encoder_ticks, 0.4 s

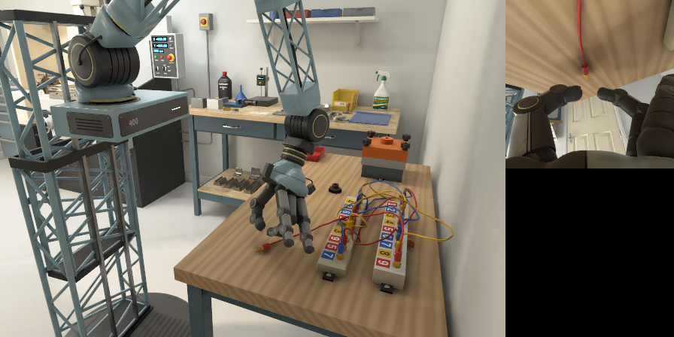R joints 13 50 20 119 118 -51 -80, 544 -94 931, -22 -49 -84, 77 -62 16, 24, tips 0 -24 158, 30 123 159, 0 23 160, -30 123 159. Torso joints 665. Base. Camera 752 -766 1350, -31 88 -35, 94 33 0
2191,2622,2274,3401,3388,1464,1143,24,0,-24,158,30,123,159,0,23,160,-30,123,159,665,0,0,2048

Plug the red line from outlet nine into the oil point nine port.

2181,2662,2260,3385,3367,1478,1171,24,0,-25,158,30,126,156,0,22,160,-30,125,157,665,0,0,2048
